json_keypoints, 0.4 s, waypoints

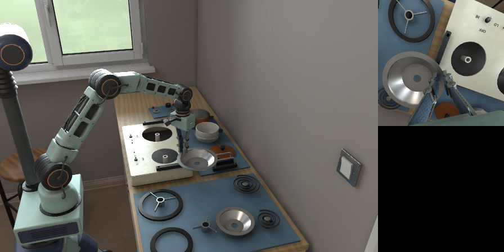R 557 208 151, 0 0 -100, -59 81 0, 13. Base. Camera 253 -1064 1009, 22 84 -49, 97 -25 0
{"arm": {"points": [557.1, 208.5, 271.1, 566.5, 194.8, 151.1, 547.2, 221.4, 151.1]}, "base": [0.0, 0.0, 0.000]}

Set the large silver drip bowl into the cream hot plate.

{"arm": {"points": [493.1, 347.2, 271.5, 503.1, 339.0, 151.5, 481.8, 355.1, 151.6]}, "base": [0.0, 0.2, 0.000]}
